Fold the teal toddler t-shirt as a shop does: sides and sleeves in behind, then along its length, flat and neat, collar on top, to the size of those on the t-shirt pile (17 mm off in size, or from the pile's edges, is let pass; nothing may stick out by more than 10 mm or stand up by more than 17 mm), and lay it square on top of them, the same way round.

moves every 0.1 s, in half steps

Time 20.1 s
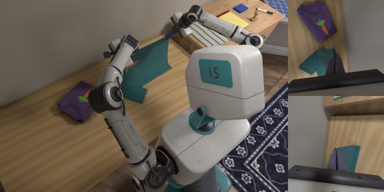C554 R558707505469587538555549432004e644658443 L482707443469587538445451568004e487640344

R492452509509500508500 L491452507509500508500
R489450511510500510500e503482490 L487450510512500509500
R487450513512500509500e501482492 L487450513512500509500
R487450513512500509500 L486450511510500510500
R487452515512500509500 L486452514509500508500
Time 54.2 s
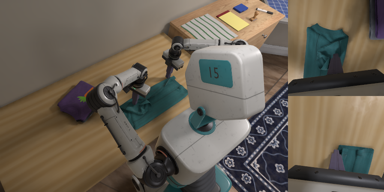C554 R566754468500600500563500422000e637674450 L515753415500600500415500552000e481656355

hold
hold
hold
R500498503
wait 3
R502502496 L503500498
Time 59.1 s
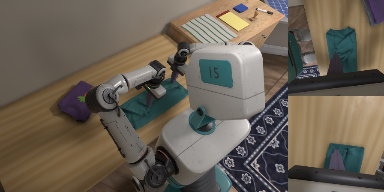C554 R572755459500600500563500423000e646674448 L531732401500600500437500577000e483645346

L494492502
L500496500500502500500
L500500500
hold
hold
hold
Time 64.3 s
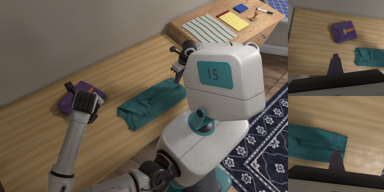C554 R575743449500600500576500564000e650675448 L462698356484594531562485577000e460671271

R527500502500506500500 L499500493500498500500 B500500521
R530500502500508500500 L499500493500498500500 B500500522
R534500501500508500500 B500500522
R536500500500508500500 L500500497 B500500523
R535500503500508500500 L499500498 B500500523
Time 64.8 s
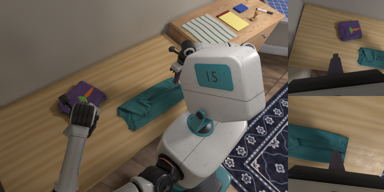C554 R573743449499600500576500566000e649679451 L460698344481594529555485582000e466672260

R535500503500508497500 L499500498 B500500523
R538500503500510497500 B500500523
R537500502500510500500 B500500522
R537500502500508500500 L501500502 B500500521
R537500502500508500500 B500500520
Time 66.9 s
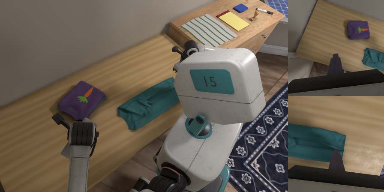C554 R578744449500600500578500563000e651692450 L459698329478594526544485589000e478669244

R499534498500500500540
R497534500500500500540
R497532500500500500535
R499530498
R500518500
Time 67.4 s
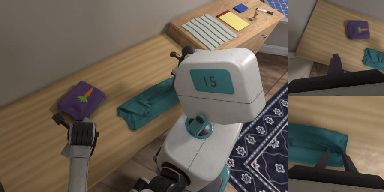C554 R577753449500600500578499563050e652693450 L459698329478594526544485589000e478669244

R500506500
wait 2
R500500500
R500502500
R500504500
R500504500
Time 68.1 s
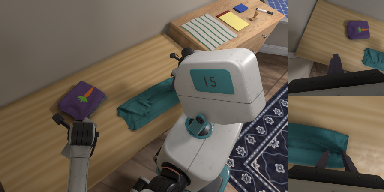C554 R577754449500600500578500563050e652693450 L459698329478594526544485589000e478669244

hold
R500502500
R500504500
R500504500
R500504500
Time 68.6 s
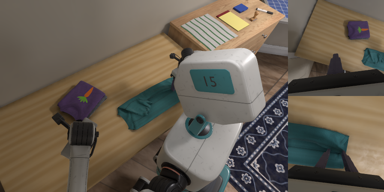C554 R577755449500600500578500563050e652693450 L459698329478594526544485589000e478669244

R500504500
R500504500
R500504500
hold
R500502500
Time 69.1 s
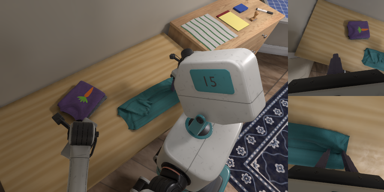C554 R577756449500600500578500563050e652693450 L459698329478594526544485589000e478669244

R500504500
R500506500
hold
R500502500
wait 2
R500502500
R500504500
hold
R500504500
R500506500
hold
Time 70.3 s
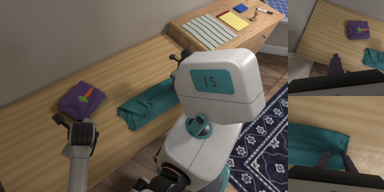C554 R577757449500600501578499563050e652693450 L459698329478594527544485589000e478669244

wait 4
R500506500498500501490
R500506500498500501490
R500506500498500501490
hold
R500506500500500500495
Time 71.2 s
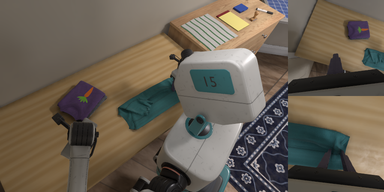C554 R577757449500600500578500563040e652694450 L459698329478594527544485589000e478669244

hold
hold
hold
hold
hold
R499506498498500501490
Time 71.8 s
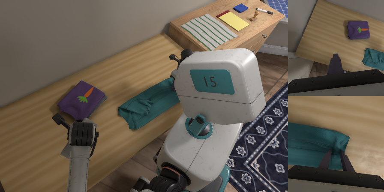C554 R577757449500600501578499563028e652694450 L459698329478594527544485589000e478669244

hold
R502506499497500500497
hold
hold
R500506500500500500500
hold
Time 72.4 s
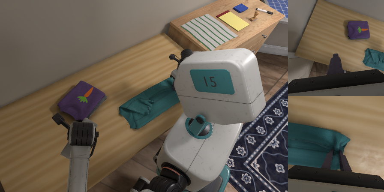C554 R577757449500600500578500563025e652694450 L459698329478594527544485589000e478669244

hold
R502506499498500501490
R502506499498500501490
R500508500500500500490
hold
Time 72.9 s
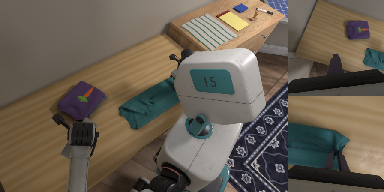C554 R577757449500600501578500563016e652694450 L459698329478594527544485589000e478669244

R500506497499500498492
R500506497497500500492
R502508499498500501495
hold
hold
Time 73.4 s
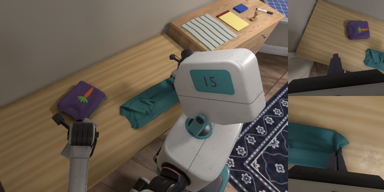C554 R577757449500600500578500563006e652694450 L459698329478594527544485589000e478669244

R500506500
hold
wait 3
R502496499
R502484499
R496468498
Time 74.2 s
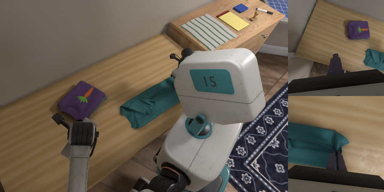C554 R577755448500600500578500563006e652694450 L459698329478594526544485589000e478669244

R495458497499500498500
R493456495500500497500
R489456493
R485456491502500499500
R484458490502500496500
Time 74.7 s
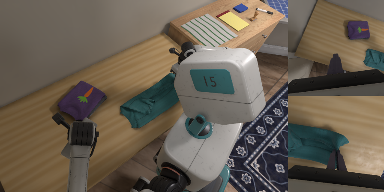C554 R574743446501600501577499563006e648690453 L459698329478594526544485589000e478669244

R483462485
R479464483500500497500
R479464483502500496500
R478466484503500495500
R476468483506500495500
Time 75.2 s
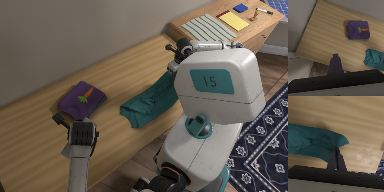C554 R569733442505600503577494563006e637683457 L459698329478594526544485589000e478669244

R474468480506500495500e453460511
R473472478505500493500e449458510
R470474478505502493500e448460508
R470478478503500495500e444464503
R470482478505500493500e443466502
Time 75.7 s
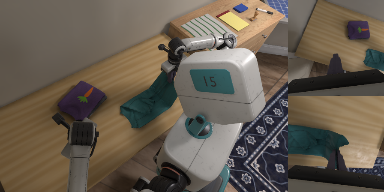C554 R561725436511599509577486563006e623672459 L459698329478594526544485589000e478669244

R470484478505500493500e440466499
R469486476507500492500e441464496
R467486475507500492500
R467488475507500492500
R469492476505500493500e445466485
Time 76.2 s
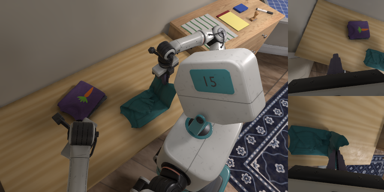C554 R552722429519597515575476561006e606663458 L459698329478594526544485589000e478669244

R471494479503500495500e456462479
R478496484503500495500e465470482
R485498487
R492500493502500499500
hold
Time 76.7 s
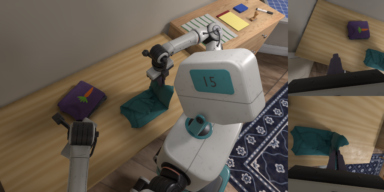C554 R548721426522596517575472561006e597656454 L459698329478594526544485589000e478669244

R500500500
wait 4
R491500495503500498500
R482500486503500495500
R473502478507500492500e449474474
R467506475508500491500e440464463
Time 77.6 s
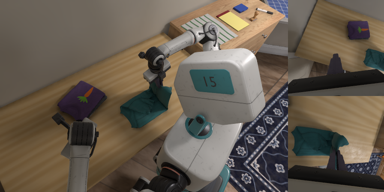C554 R544721423525595520573468560006e590654451 L459698329478594526544485589000e478669244

R465508474508500491500e436472461
R465510474508500491500
R467512475508500491500
R467514475508500491500e441490457
R469518476508500491500e445482449
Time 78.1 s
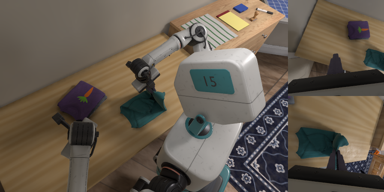C554 R535724416534590527570456557006e573649440 L459698329478594526544485589000e478669244

R470520475508500491500e446492454
R471526477507500492500e445510462
R473530478507500492500
R474532480508500491500
R477532480508498491500
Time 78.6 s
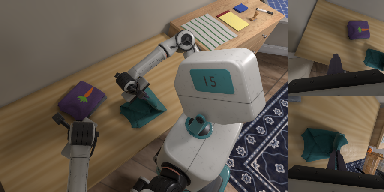C554 R527732410542584533566446553006e557652428 L459698329478594526544485589000e478669244

R477534480508498491500
R478534482507500492500
R481536482507500492500
R482536484507500492500
R483536488507500492500
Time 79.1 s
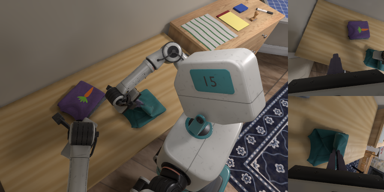C554 R522741404549578539561437549006e545660419 L459698329478594526544485589000e478669244

R485532491505500493500
R489526493505500496500
R495518497503500498500
R498510497502498499500
hold
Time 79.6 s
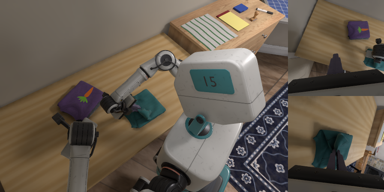C554 R519747403552575542558433547006e541666414 L459698329478594526544485589000e478669244

hold
hold
hold
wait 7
R499500498500502497516
R496500498
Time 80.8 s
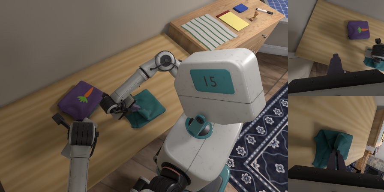C554 R519747403552574542558433547006e540667414 L459698329478594526544485589000e478669244

R496500498
R498500497
R498500497
hold
hold
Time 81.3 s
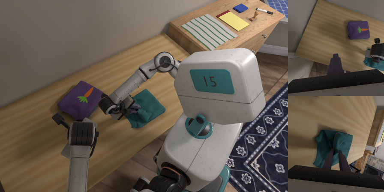C554 R518747402553574542558433547022e540667413 L459698329478594526544485589000e478669244

hold
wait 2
R488490491498500501500e497492487
R476480483498498504500
R475472481496498508500
R479466486493500511500
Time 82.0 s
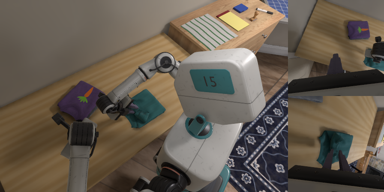C554 R514743399549577540560436549022e539665410 L459698329478594526544485589000e478669244

R489460496487500515500
R501458502483500521500
R512460509480500523500
R517468512480500523500
R518480514482500522500
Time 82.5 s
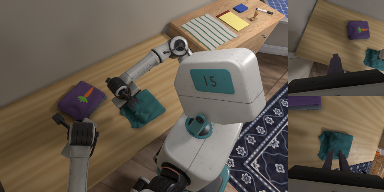C554 R516733400532591527570459558022e552654424 L459698329478594527544485589000e478669244

R520492515482500522500
R524500521483500521500e571488564
R531502527483500521500e578492564
R538504529482500519500e587502566
R542506531482500519500
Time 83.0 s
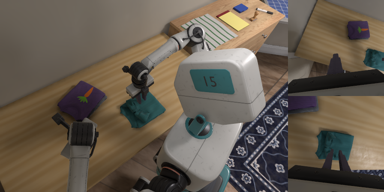C554 R524733407512599511576484563022e572652442 L459698329478594527544485589000e478669244

R544508534484500518500
R542506531487500515500
R535506526491502512500
R525504519493500508500
R513502510495500504500
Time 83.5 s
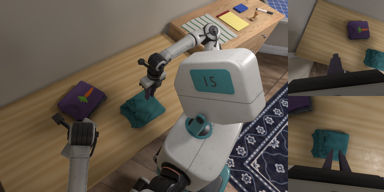C554 R533734413500600501577499563022e595658454 L459698329478594527544485589000e478669244

hold
hold
hold
R501502502
R500506500
